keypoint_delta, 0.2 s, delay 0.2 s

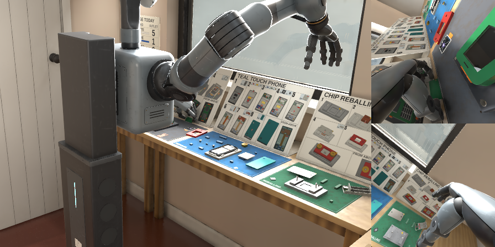R 421 230 1315, 0 100 1, 75 -1 66, 96, tips 17 -13 122, 29 106 123, 6 107 125, -18 107 121. L 39 656 2025, 36 87 34, -79 9 61, 31, tips 17 -14 109, 27 -79 110, 6 -44 75, -13 -40 66. Base. Camera 667, 1 32 95, 100 -3 0

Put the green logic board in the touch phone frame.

R500500500t500500500 L502503501496501503503500497t500500499i500500500m500500500r500500500 B500500500
